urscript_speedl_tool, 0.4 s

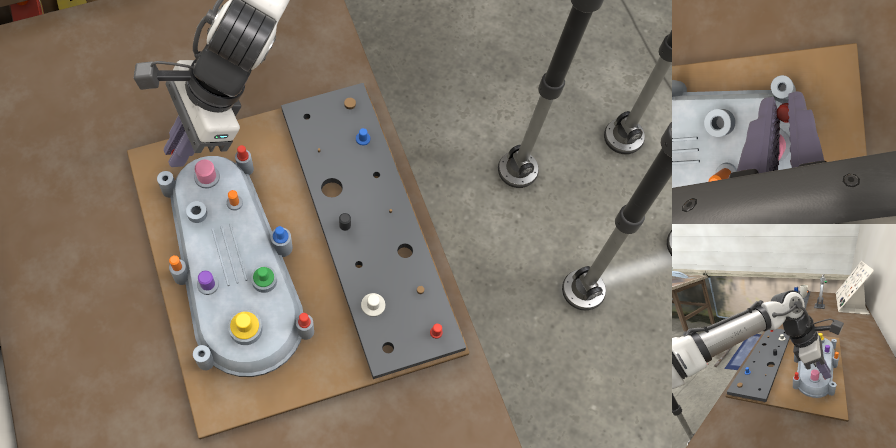R -225 1040 582, -47 86 -21, -40 0 92, 10. Base. Camera 1134, -1 91 42, 100 1 0

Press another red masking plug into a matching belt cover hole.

speedl(in_tool([0.035, -0.002, 0.039, 0.00, -0.02, 0.03]), a=5)
rq_move(254)
set_base([0.000, 0.000, 0.000])
